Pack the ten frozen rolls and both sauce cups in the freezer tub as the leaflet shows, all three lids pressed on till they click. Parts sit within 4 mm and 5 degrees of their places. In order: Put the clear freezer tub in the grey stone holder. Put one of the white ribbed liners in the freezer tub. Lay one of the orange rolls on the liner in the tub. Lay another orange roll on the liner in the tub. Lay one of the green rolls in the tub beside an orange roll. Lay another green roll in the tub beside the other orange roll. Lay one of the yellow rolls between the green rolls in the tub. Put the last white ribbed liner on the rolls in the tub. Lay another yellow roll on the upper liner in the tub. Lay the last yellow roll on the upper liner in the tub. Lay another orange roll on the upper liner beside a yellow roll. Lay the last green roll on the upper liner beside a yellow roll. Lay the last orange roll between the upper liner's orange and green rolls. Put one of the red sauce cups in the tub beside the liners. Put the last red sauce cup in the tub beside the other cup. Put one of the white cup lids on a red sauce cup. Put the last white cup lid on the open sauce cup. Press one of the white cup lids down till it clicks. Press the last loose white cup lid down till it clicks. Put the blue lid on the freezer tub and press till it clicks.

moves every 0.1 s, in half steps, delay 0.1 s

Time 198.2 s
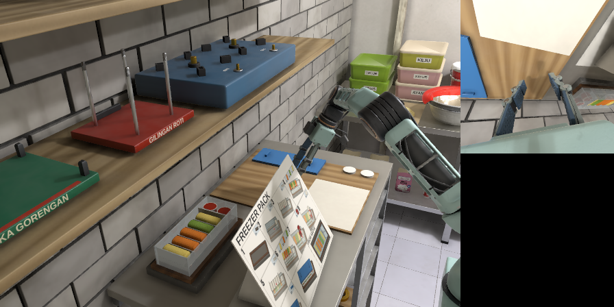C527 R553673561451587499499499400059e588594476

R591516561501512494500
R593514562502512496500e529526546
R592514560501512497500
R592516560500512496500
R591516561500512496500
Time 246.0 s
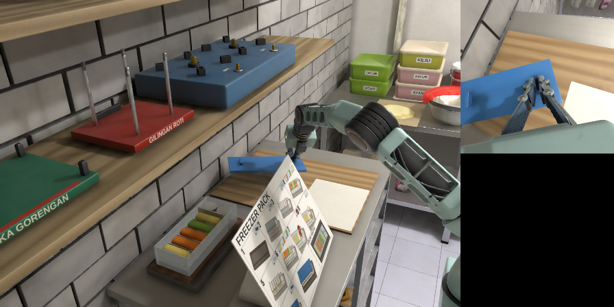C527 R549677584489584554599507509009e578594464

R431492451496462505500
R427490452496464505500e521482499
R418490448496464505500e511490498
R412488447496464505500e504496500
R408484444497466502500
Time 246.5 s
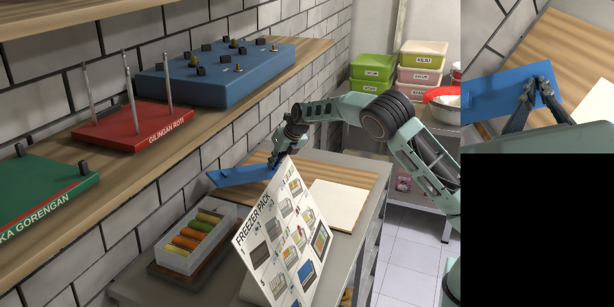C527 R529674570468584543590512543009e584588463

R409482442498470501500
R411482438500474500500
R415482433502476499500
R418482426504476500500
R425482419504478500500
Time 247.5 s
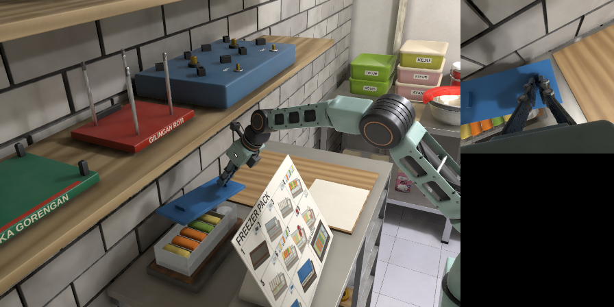C527 R487665530453583530562508578009e579585448

R446486407506486498500e487498446
R447486408506486498500
R452488419506488498500
R464496440503490498500
R478502462
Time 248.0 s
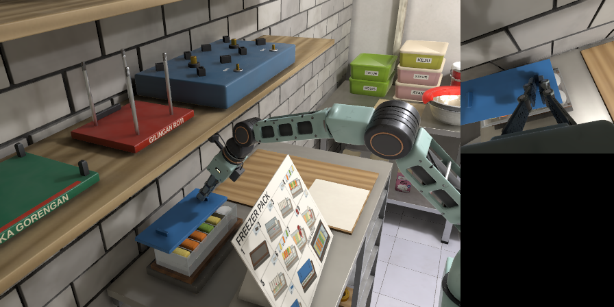C527 R473661505450582529551501586009e576584435

R489502483500496500500
R496500493
hold
hold
hold
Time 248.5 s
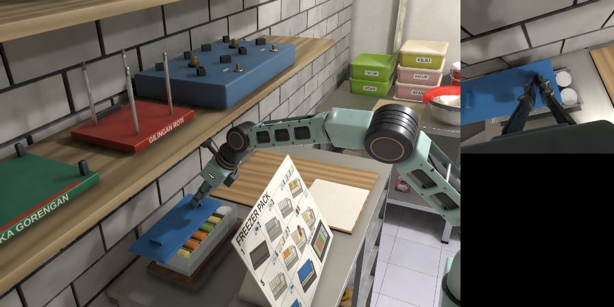C527 R469661500450582528548500588009e575585433

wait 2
R511506514499502503500
R524512527499502506500
R536516541501500509500
R542518544499500510500
R541516535500498507500
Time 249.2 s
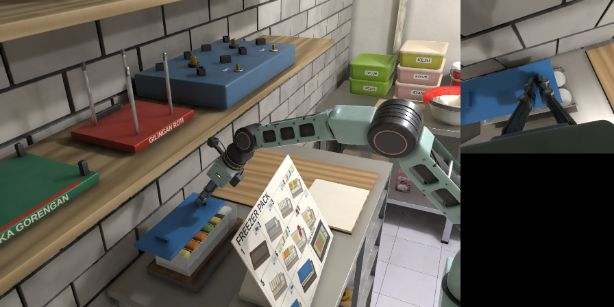C527 R474664505447580528549502587009e579582436

R538512523500500504500
R532510513
R525512506
R514512503
R504512502
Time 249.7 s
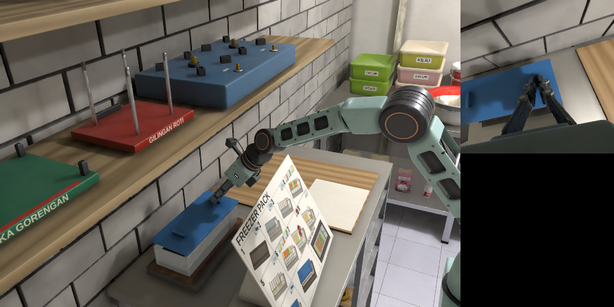C527 R483667511444578529549504587009e585578441

R495510503
R490506504
R492504503496500498500
R492504503494500494500
R495502503497500495500
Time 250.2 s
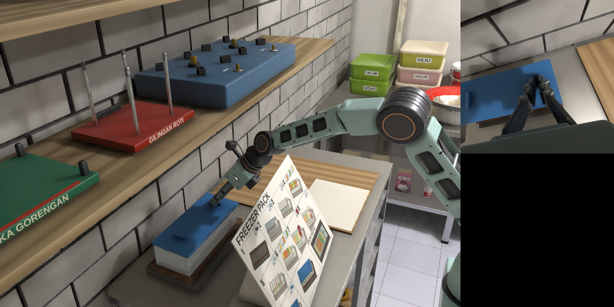C527 R483670512445579528549504587009e584579442

R496502500500500496500
R495502496
R495502492
R495502492
R497502495502500499500
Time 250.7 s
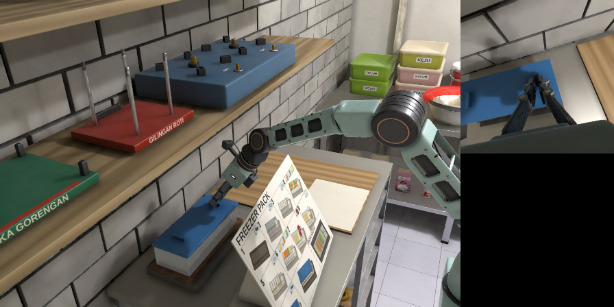C527 R482670511448581526549504587009e582581442

R499504498503500498500
hold
R500504504
R504502510
R504502510
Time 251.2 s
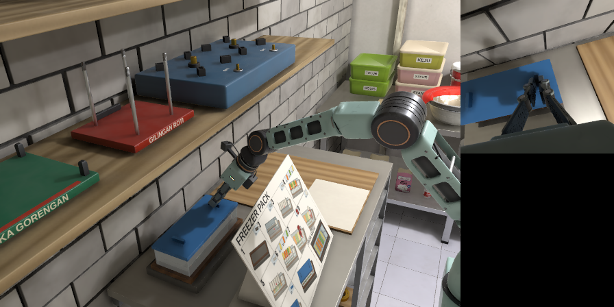C527 R482670511449581528549501587009e581581440

hold
R503504505
R502504503
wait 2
R503504505500500500515
hold
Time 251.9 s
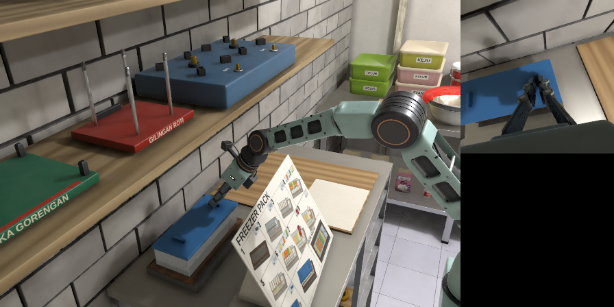C527 R482670511448581527549502587009e581581441

hold
hold
hold
hold
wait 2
R497486499
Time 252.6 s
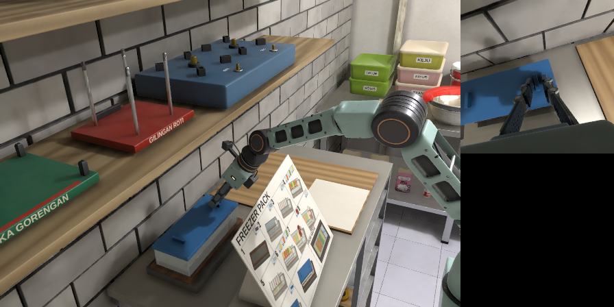C527 R482670511448581527549502587024e582581441

R495470496
R484472475
R470484453
R455496432e479510452
R452500424502500499476
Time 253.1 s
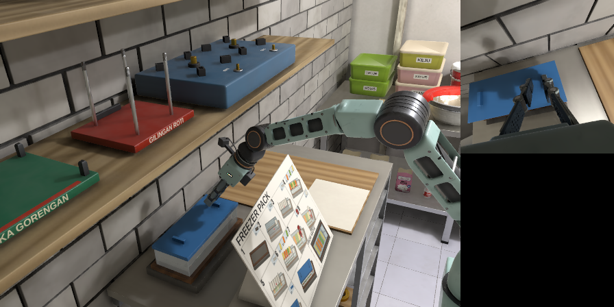C527 R479665506448581527549502587024e581580437

R456504431
R467510448
R482520471
R491528489
R494536499
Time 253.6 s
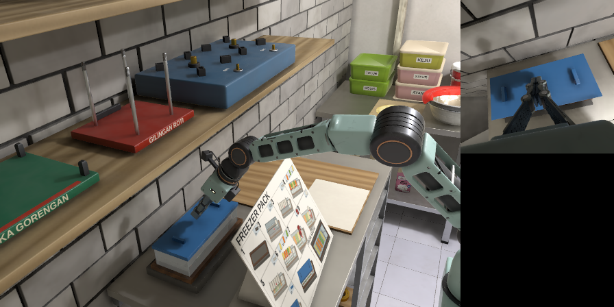C527 R469668491449581528549501587000e576584427

R495538503
R497530502
hold
hold
hold
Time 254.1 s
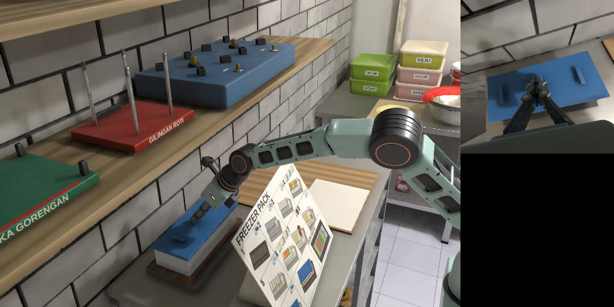C527 R468671490448580528549501587000e575585428

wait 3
R500514500
R502500499
R506482501
R508468509500500500526
R519470530
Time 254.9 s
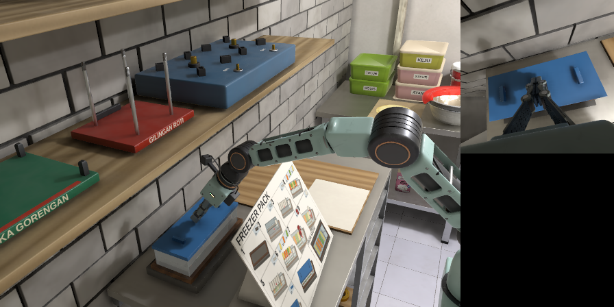C527 R469669491449581528549501587000e575584428

R531486554
R540496571
R544498577
R536504560
R525512539
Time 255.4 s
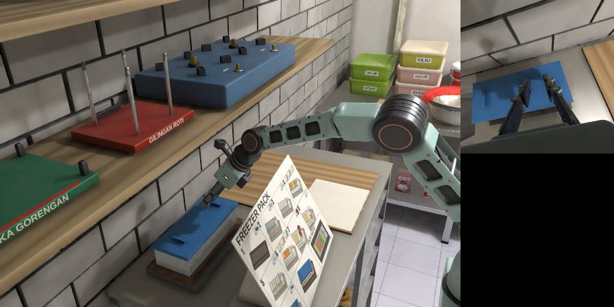C527 R478666507448581528549501587032e580581436

R512518519499500498500
R504522507
R500516500
R500508500
hold
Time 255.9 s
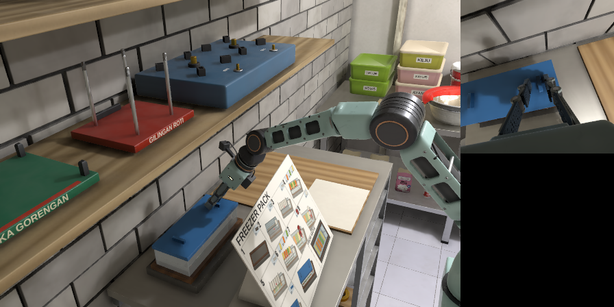C527 R481670510449581527549501587032e581581440

R500502500500500500468
hold
R500500500
hold
hold
hold
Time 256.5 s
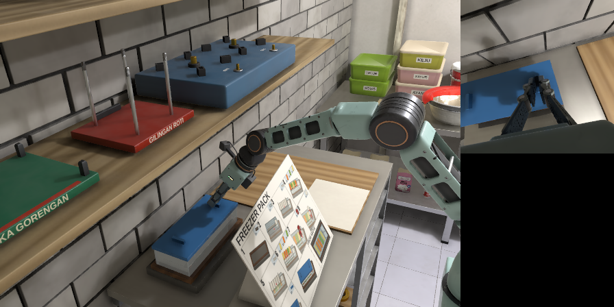C527 R481670511449581528549501587009e580582441

hold
hold
R498494497
R498490497
hold
hold
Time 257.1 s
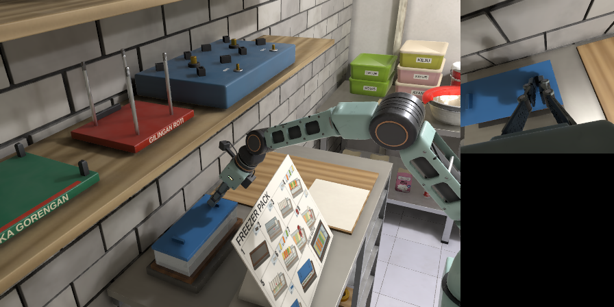C527 R481670511449581528549501587009e581581440

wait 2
R501498502
R502500503
R503502505
R503502505
R502500503
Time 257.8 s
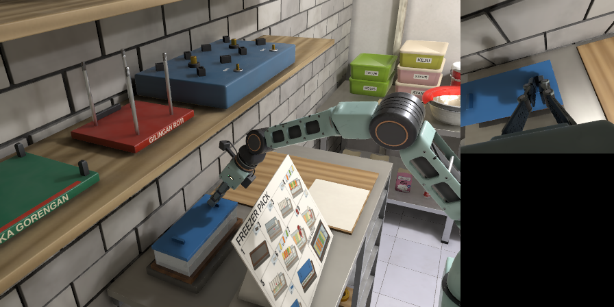C527 R481670511449581527549501587009e581581441

R503500501503500501517
hold
R502500499500500500500
hold
R500502500
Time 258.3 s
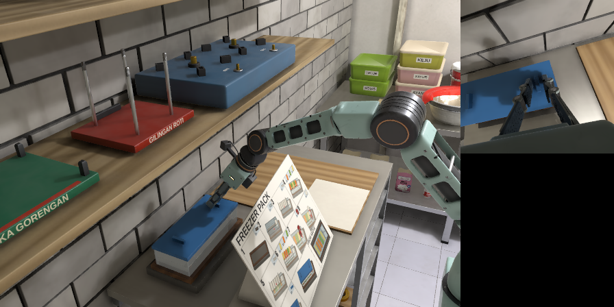C527 R481670511448581528549501587026e581581441

R500502500
hold
hold
R500482504
R500464514e500498496
R501464542499498498500
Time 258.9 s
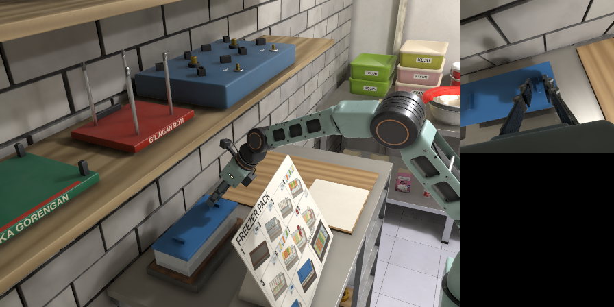C527 R481667512448581528549501587026e581581441

R504480573496498498540
R519494597496498500540
R536498602496496500540
R549498599497494499540
R554500596498494501540
